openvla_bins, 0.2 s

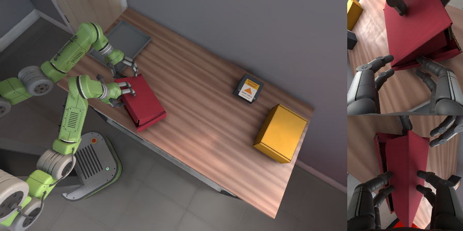R -223 -92 871, 36 2 93, 76 -58 -29, 51, tips 18 -33 146, 18 33 146, -18 33 146, -18 -34 147. L -221 -202 943, 51 59 63, -86 39 33, 48, tips 18 32 146, 18 -33 147, -18 -33 147, -18 33 147. Base. Camera 947, 7 -31 -95

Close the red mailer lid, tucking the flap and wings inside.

125 131 135 125 122 131 100 128 128 128 128 128 128 128 128 128 128 128 128 128 128 128 128 128 128 125 128 128 128 128 128 128 128 128 128 128 128 128 128 128 128
